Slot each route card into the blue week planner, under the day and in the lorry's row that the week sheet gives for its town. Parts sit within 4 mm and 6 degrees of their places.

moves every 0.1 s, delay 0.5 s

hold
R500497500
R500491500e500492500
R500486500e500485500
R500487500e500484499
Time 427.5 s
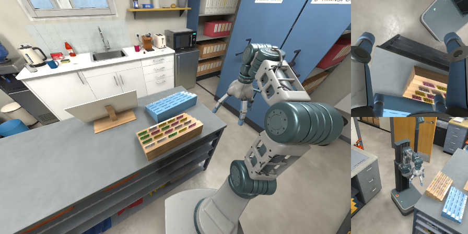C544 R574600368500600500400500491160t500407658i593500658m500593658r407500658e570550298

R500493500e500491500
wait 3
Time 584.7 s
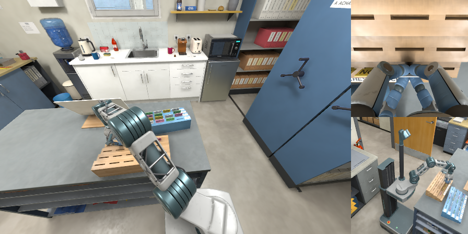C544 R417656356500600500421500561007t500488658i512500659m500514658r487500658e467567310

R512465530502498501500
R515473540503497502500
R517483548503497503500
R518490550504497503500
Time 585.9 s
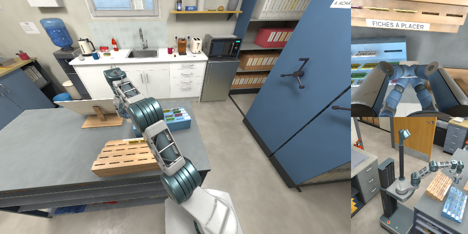C544 R429627391494599509417490554003t500490657i510500658m500511657r488500656e477571330

R500509500
hold
hold
hold
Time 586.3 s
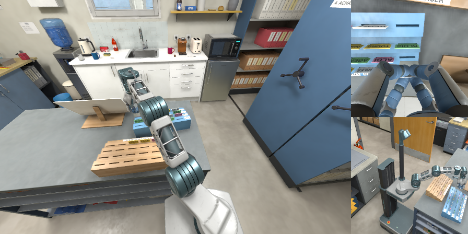C544 R435635405492599511416487552003t500490657i510500658m500511657r488500656e479577338

hold
hold
R500504500500501500500m501486492
R499507499
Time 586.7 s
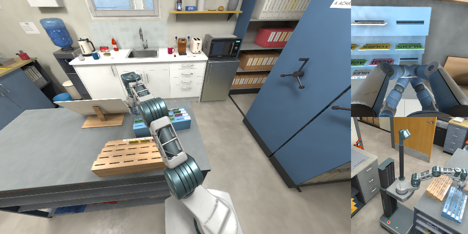C544 R435639406491599512416487552003t500490657i510500658m500511657r488500656e479577337

R499509499500501500500m501486492
R499508500m501486492
R499509502i483499490m501486492r512499493
R498511504i483499490m501486492r512499493
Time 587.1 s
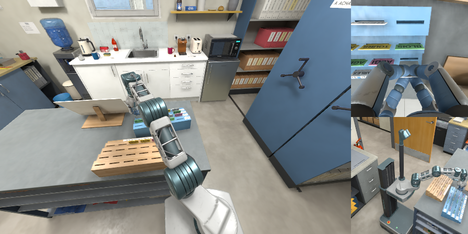C544 R435640406491599512416487552003t500490657i510500658m500511657r488500656e479577337

R497514505i483499490m502486492r512499493
R497516505i483499490m502486492r512499493
R498516503i483499490m502486492r512499493
R499514501i483499491m502486492r512499494
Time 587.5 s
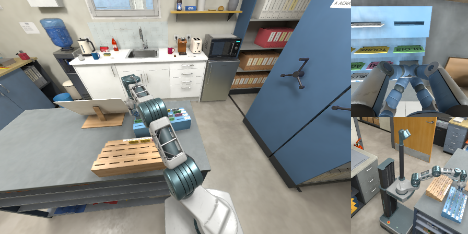C544 R434643406492599512416487553003t500490657i510500658m500511657r488500656e478578337

R500510500i483499491m502486492r512499494
R500507500i483499491m502486492r512499494
Ri483499490m502486492r512499493
Ri483499490m502486492r512499493
